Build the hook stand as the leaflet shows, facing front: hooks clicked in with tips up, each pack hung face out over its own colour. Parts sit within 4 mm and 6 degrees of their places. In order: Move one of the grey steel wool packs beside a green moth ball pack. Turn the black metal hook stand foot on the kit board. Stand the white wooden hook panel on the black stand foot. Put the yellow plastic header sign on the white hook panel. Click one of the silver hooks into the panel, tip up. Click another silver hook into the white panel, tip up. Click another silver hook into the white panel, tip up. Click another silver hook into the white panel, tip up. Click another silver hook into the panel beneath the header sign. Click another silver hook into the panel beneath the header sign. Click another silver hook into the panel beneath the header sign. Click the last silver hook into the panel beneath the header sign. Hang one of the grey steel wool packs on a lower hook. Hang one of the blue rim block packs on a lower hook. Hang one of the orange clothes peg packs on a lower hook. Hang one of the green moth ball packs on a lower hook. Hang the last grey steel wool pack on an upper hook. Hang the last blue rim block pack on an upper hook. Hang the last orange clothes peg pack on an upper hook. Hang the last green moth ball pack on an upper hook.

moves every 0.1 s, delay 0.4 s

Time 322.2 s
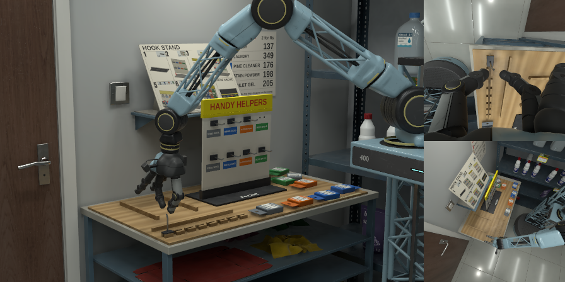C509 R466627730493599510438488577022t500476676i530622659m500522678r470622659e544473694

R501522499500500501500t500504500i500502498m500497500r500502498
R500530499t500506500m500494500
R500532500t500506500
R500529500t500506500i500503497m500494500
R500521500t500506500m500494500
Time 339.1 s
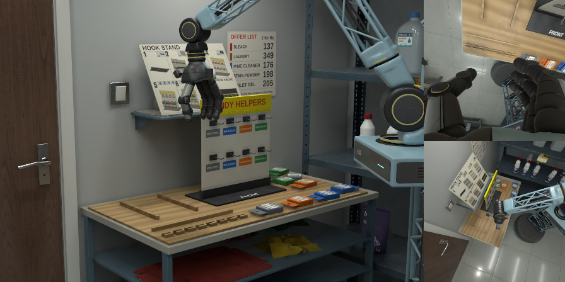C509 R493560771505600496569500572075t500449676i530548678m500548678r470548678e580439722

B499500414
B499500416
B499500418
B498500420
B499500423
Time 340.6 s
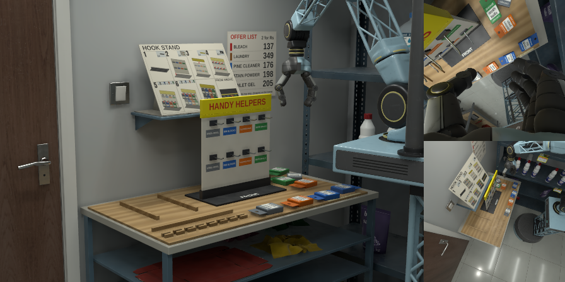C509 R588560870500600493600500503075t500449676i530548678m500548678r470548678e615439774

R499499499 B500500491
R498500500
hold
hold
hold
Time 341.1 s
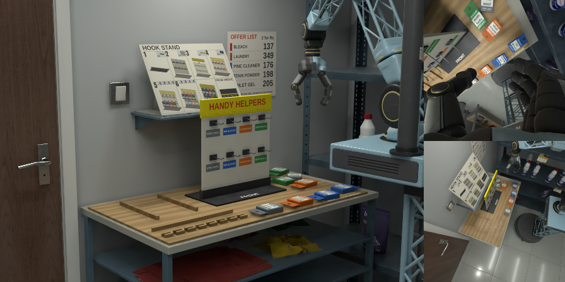C509 R603560875499600494600500494075t500449676i530548678m500548678r470548678e622439778

R499514509499501500500
R497529519
R495546530498501499500
R494551535498501498500
R494554535498501498500
R494555535499501499500
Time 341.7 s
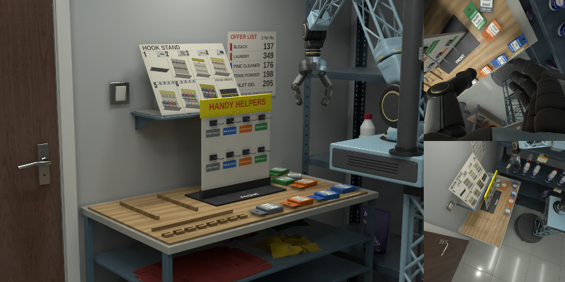C509 R603560875500600494600500493075t500449676i530548678m500548678r470548678e622440779

R495556535500501499500
R495555536
R495555536
R495555536
R495555535502500500500
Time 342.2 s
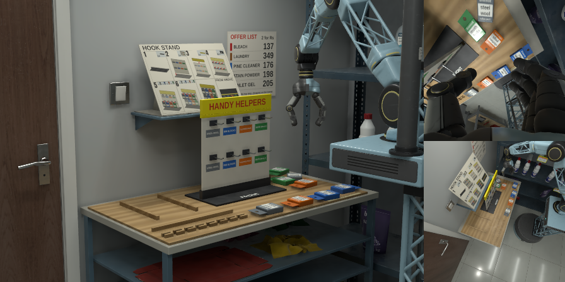C509 R600586892502599489600497491075t500449676i530548678m500548678r470548678e614459801

R495555535
R495555534503500501500
R495553533504501502500
R496546528504501503500
R497536521503501503500
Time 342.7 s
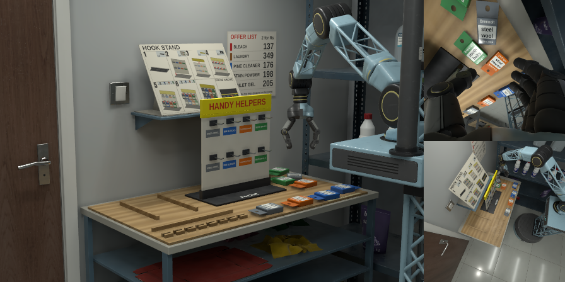C509 R597613910503599489600496491075t500449676i530548678m500548678r470548678e610484820

R499520512
R499507504
hold
hold
hold
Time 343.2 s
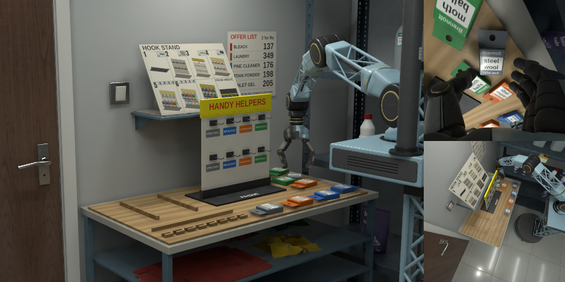C509 R595636924501600492599499490075t500449676i530548678m500548678r470548678e610509832

hold
hold
R501499501
Re504499501
hold
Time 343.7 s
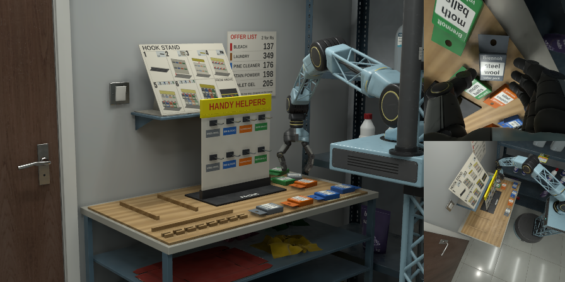C509 R595640925499600493599500490075t500449676i530548678m500548678r470548678e610511832

R500500500
hold
hold
R498507499
R497515499501500500500t500502500i500498500m500498500r500498500
R497520499t500505500i500495500m500495500r500495500
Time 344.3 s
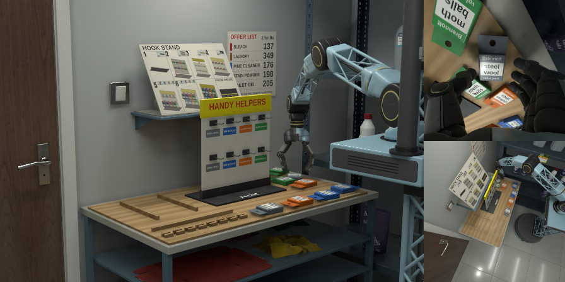C509 R595639926499600493599500490075t500449676i530548678m500548678r470548678e611511832

R499518499
R500511499t500505500i500495500m500495500r500495500
Rt500505500i500495500m500495500r500495500
Rt500505500i500495500m500495500r500495500
Rt500500499i500495500m500499500r500499500
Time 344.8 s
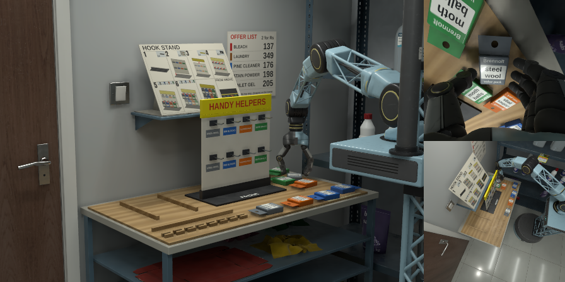C509 R594643926499600494599500490074t500450676i530547678m500547678r470547678e611514833

Rt500503500i500499500m500499500r500499500
Rt500505499
Rr500498499
R500492500t500505499i500499499m500498499
R500480500i500498499m500497499r500497499
R501469497502500499500
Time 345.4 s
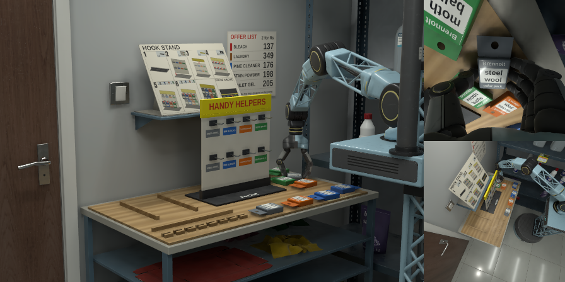C509 R594647925499600494599500490063t500454676i530540678m500541678r470540678e610515833

R502466491506500498500i500498500
R501468484510501497500
R501471478512502498500
R501473473513502499500
R502475468514502500500
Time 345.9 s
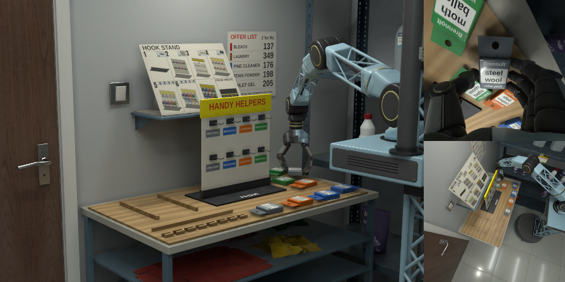C509 R595639925500600496599499490060t500456676i530540677m500540678r470540678e610510832

R499476462515501500500
R496477457515501500500
R492478452515500500500
R490480448515500500500
R486483444515499500500
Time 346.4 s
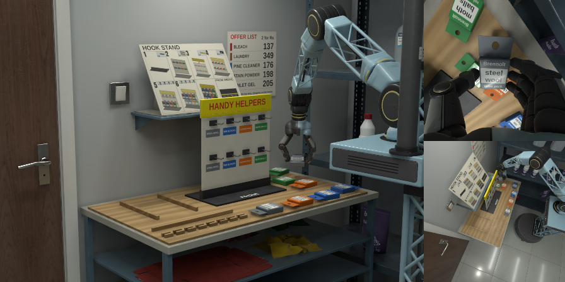C509 R595626913502598518599501487060t500456676i530540678m500540678r470540678e605482817

R483487443515498500500
R479490444515496500500
R476493444515494500500
R473496443515493500500
R468500442514491500500
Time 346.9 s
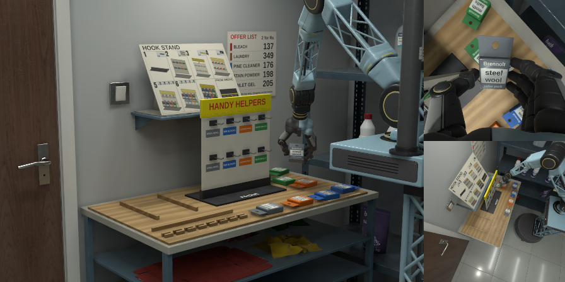C509 R590615888501590544599505488060t500457675i530540678m500540678r470539678e597460793

R465502444514490500500
R462505447514488500500
R460508450515487501500
R458511452515486502500
R455513455515485502500e455533475
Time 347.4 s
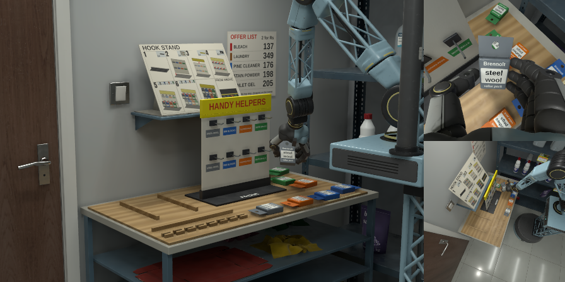C509 R577612860493576565600507502060t500457675i530540678m500540678r470539678e584453771

R453515458516484503500e451542475
R452517462517483504500e449550476
R454518468517484505500e450557479
R455518475517485507500e453562481
R458517481517486508500
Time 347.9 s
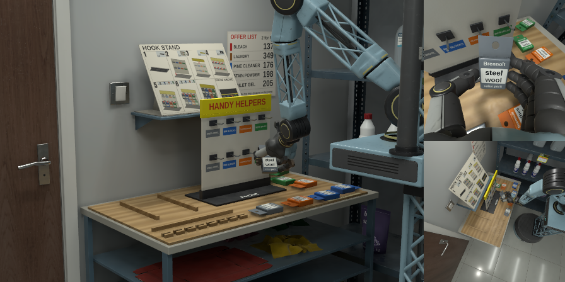C509 R556615836475557578596505527060t500457675i530540678m500540678r470539678e566462757

R461517487517487509500
R465515493516489510500
R469514498515490510500e473562490
R473510504513492508500e479554486
R480507507510494506500e486541491
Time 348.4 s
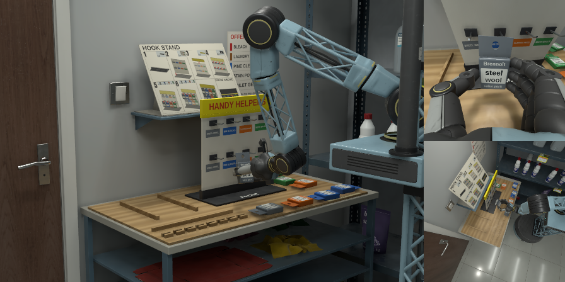C509 R534622823450530581586502552060t500457675i530540678m500539678r470539678e543488746

R489504506e494522498
Re498507500
hold
hold
hold
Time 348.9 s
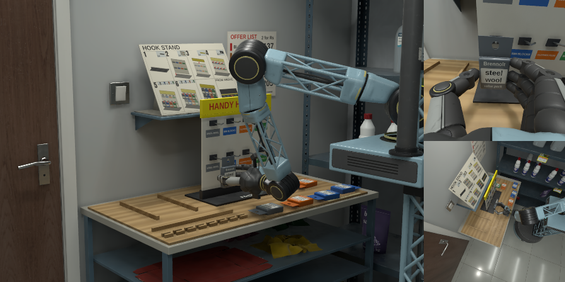C509 R520626823437505577577500563060t500457675i530540678m500539678r470539678e531514740

hold
R500500501
R500500502
hold
hold
hold
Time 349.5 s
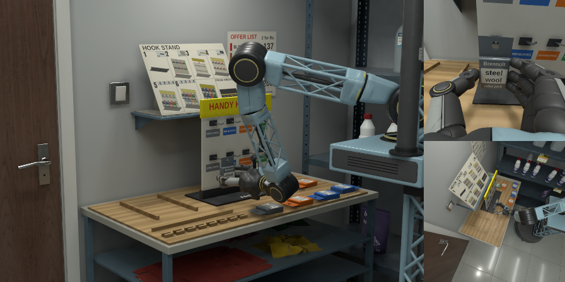C509 R520626823437505577577500563060t500457675i530540678m500539678r470539678e531516740

R495499507500501499500
R491497515
R488498518500501499500
R489501516
R489503513
R490503513e499504502
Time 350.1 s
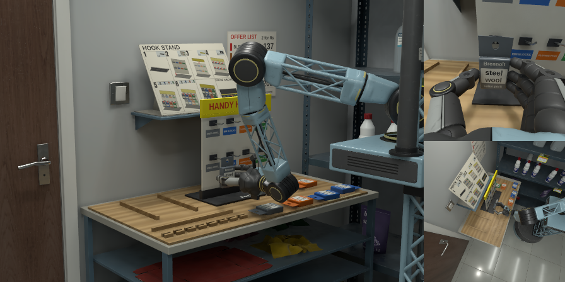C509 R519626824437505577578500563060t500457675i530540678m500539678r470539678e531516741

R491503513e499504502
R491502511e500504503
R494502507e501501505
hold
hold
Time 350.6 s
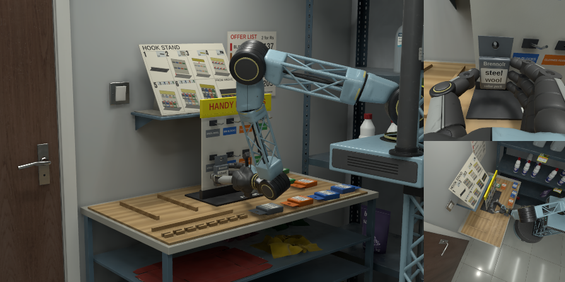C509 R514627832438505578578499562060t500457675i530540678m500539678r470539678e532515744

hold
hold
hold
hold
R500499500
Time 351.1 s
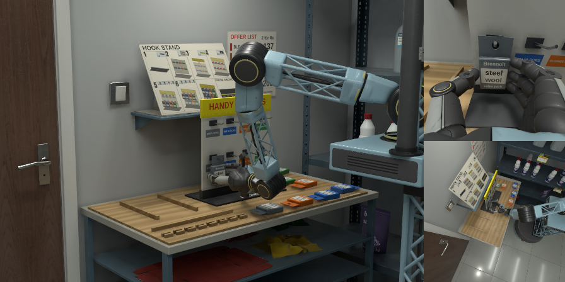C509 R511628835438506578578499562060t500457675i530540678m500539678r470539678e532516746

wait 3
R501500499
R502500498r500499500
Rt500501500i500499500m500499500
Rt500499500i500501500m500501500r500501500
hold
Rt500499500i500502500m500502500r500501500
Rt500499500r500502500
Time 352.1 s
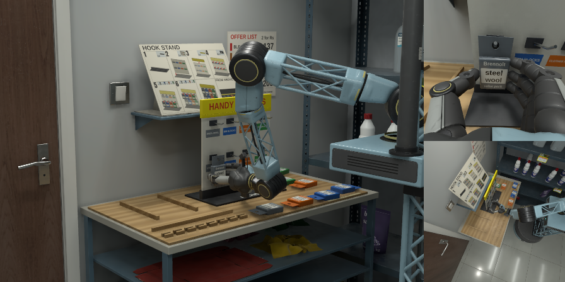C509 R512628835438506578578499562060t500457675i530540678m500539678r470539678e532516745

Rt500496500i500503500m500503500r500504500
Rt500496500i500504500m500504500
Rr500503500
Rt500499500i500503500m500503500r500503500
hold
hold
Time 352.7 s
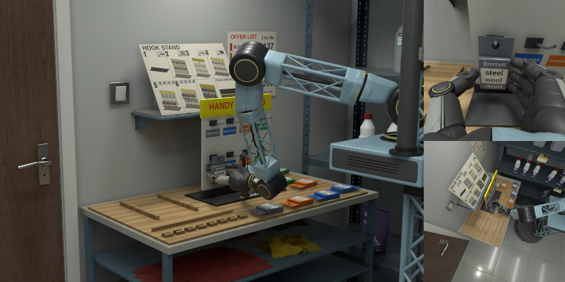C509 R512628835438506578578499562065t500454676i530542678m500542678r470543678e532516745

R501500499
R503500496
R507500491
R514500483
R521500476500501499500t500498500i500502500m500502500r500502500e498500489
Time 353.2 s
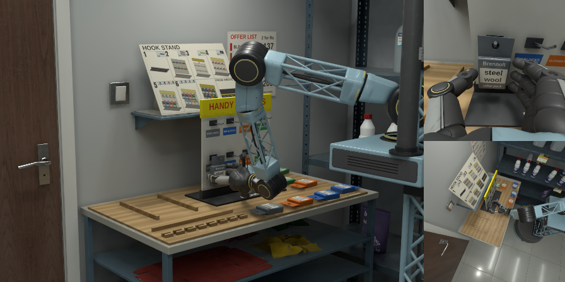C509 R512628835438506578578499562070t500452676i530546678m500545678r470546678e532516745

R524500475499506495500e499488481
R525499478497511489500
R525499484500513478500
R527499489503512468500
R529500494504510462500
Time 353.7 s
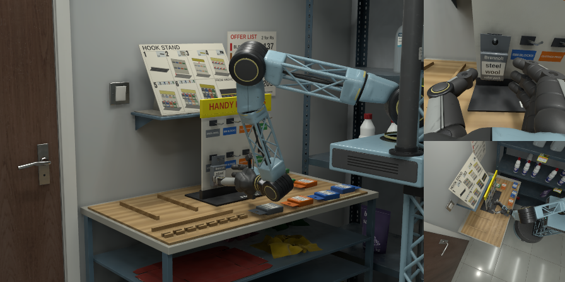C509 R518628827439507579579498562072t500452676i530546678m500546678r470547678e532515743

R530500496502509460500
R534500500499507460500e511469474
R536500502496505460500e512470478
R539500505493503461500e512473485
R541501508490502462500e512476490
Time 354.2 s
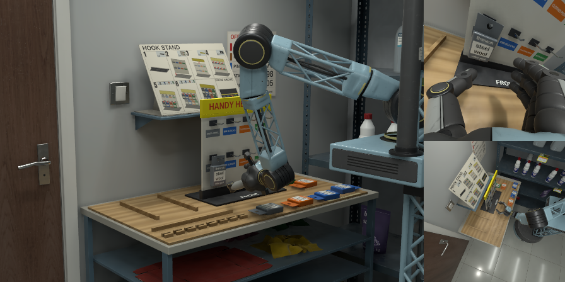C509 R530628821459524588581465547073t500451675i530547678m500547678r470547678e534502730

R543501511488500464500e510480494
R544502512485499465500
R546502514483497467500
R546502516481496469500
R549503519479495472500
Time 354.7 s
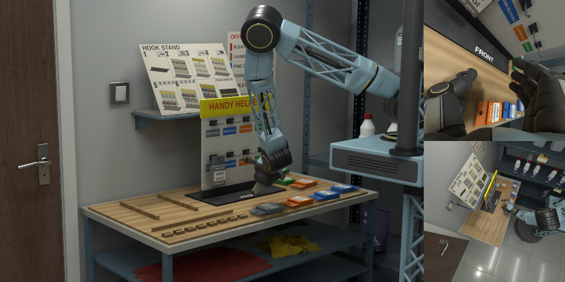C509 R552629823493550586541422548073t500450675i530547678m500547678r470547678e539489721

R548503520478495475500
R549503521477494479500
R546503521476493483500
R542503520478492488500
R537504518480492492500
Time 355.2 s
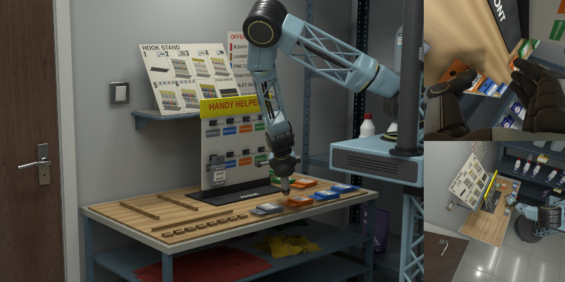C509 R573631829517569570499429570074t500450675i530547678m500547678r470547678e541484723

R531504515482492495500e527483556
R529503514483492497500
R527503513484492499500e531485551
R526503513484491501500e535485551
R523505512485491502500
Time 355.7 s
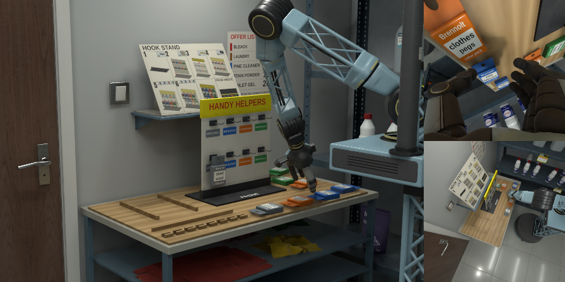C509 R596633839531586542472466590074t500450675i530547678m500547678r470547678e548479747

R521505511486490504500
R518504509488490505500e544487544
R517504509489490507500e544489541
R515505508490492508500e542492537
R513506507491494509500e544493536
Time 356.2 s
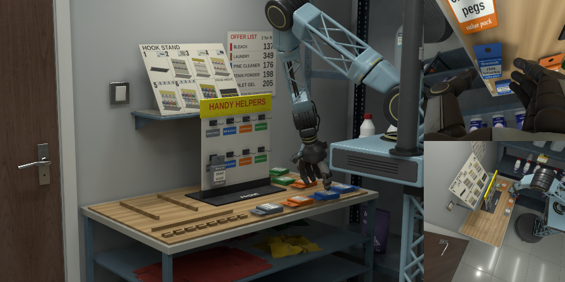C509 R608635844527593523459489591074t500450675i530547678m500547678r470547678e564473772

R511506506493498510500e543495533
R507505504495501509500
hold
hold
hold
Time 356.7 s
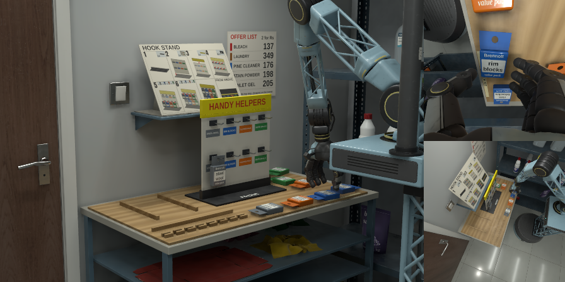C509 R616639848512599507445501584074t500450675i530547678m500547678r470547678e585468791

hold
R501507500500500501500
R500514499t500502500i500498500m500498500r500498500
R500518499t500505500i500495500m500495500r500495500
R499516500
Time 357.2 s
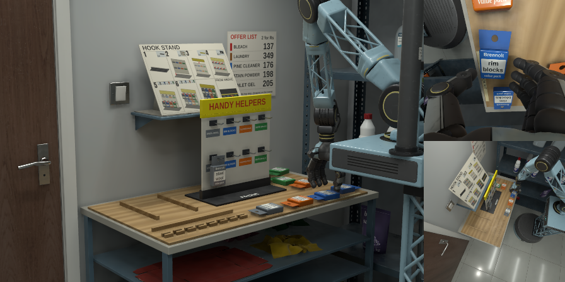C509 R617640848506600504446500584074t500450675i530547678m500547678r470547678e594467798

R500510499t500505500i500495500m500495500r500495500
Rt500505500i500495500m500495500r500495500
Rt500500501i500495500
R500500500t500501500i500500501m500500501r500500501
Rt500505499m500500501
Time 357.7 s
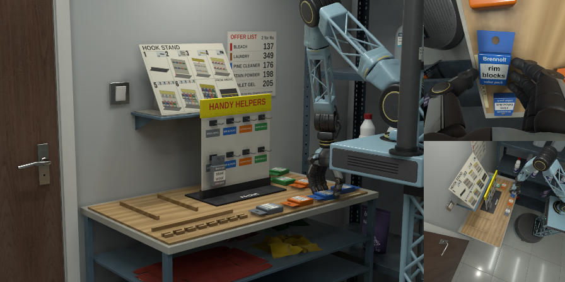C509 R617646848506600504446500584066t500454676i530543678m500543678r470543678e596470803

hold
Ri500498499m500498499r500498499
R499493499t500504500i500497499m500497499r500497499
R499481499501501500500
R495472498505500499500
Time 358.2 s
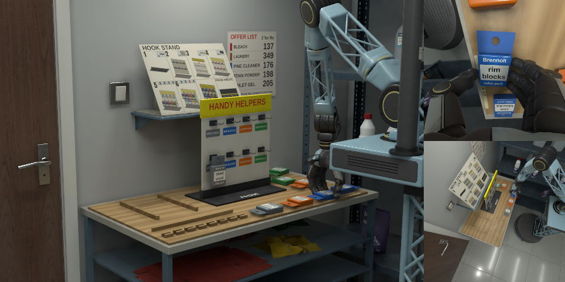C509 R617647848506600504446500584063t500455676i530542679m500542679r470542679e596471803

R490473496511499497500
R485478494516498494500
R481481494519496493500
R477483494521500494500
R475485494522507497500
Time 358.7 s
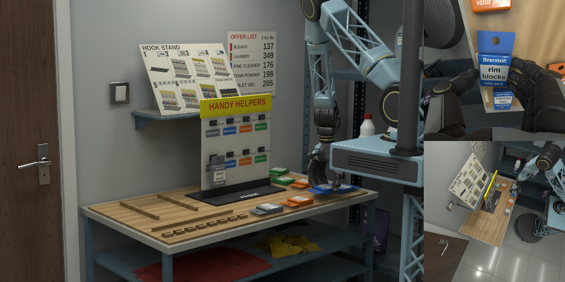C509 R616639848506599508447496584062t500456676i530541678m500541678r470542678e596466799

R472487493523517502500
R469489492523524509500
R469490493523527514500
R470492494522525518500
R469494494521522519500
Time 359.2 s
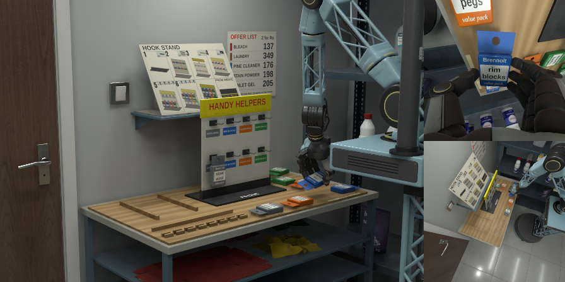C509 R606630846516590540449473581062t500456676i530541678m500541678r470541678e593457786

R469496493520519521500e490515509
R468497494520516522500e490518514
R467497494519513525500
R466498494518511528500
R465500494517508530500
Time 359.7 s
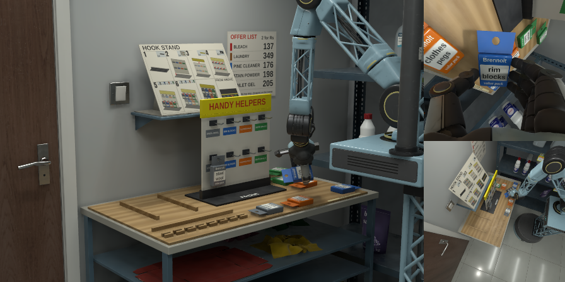C509 R590625843517574565496434575062t500456676i530541678m500541678r470541678e590458785

R465501495515506533500
R464503495512503536500
R465503495509501539500
R466504496507499541500
R468505497504497542500
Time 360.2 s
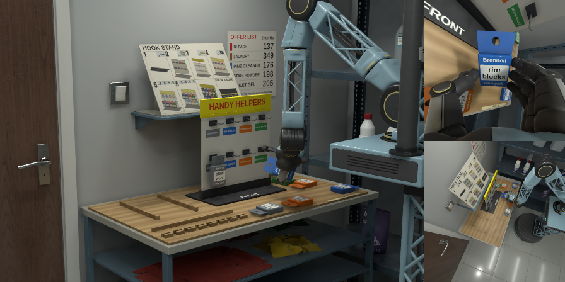C509 R575623841505557582539423551062t500456676i530541678m500541678r470541678e583468791

R470506497501495541500
R472506498501492536500
R473507498503488529500
R476508499505486520500
R478507499507485514500
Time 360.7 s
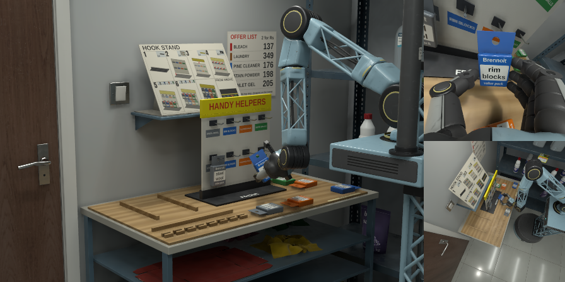C509 R555624838472535589584465540062t500456676i530541678m500541678r470541678e580485803

R480506500507486511500
R481507501505488509500
R488505502503492505500
hold
R499500500
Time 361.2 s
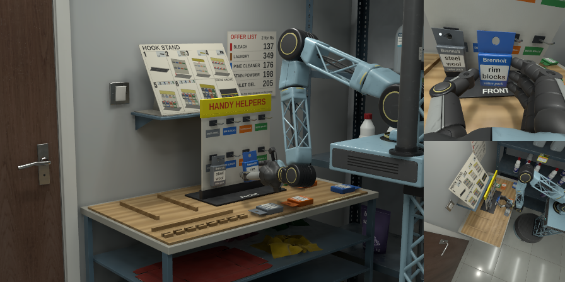C509 R542626837445513582583496556062t500456676i530541678m500541678r470541678e579504813

R500500500500500500500
hold
R498500503
R492499509500499499500
R487499514499498496500
R488499515496498493500
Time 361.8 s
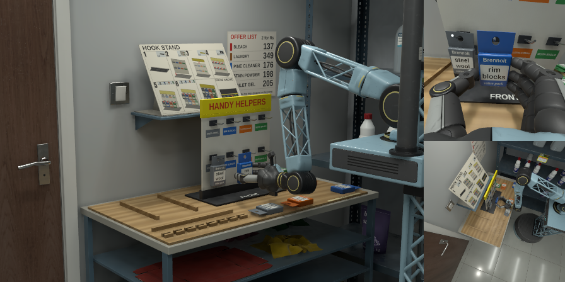C509 R537627837437507577577499563062t500456676i530541678m500541678r470541678e577511814

R491500513494499491500
R492500512493500491500
R493501510493500493500
R496500506
R499500502
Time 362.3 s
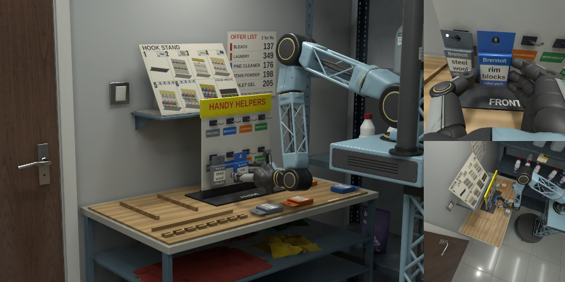C509 R533627842436511576576497565062t500456676i530541678m500541678r470541678e578506813

hold
hold
R500501501
R499502502t500503499m500498500r500499500
Rt500501500i500499500m500499500
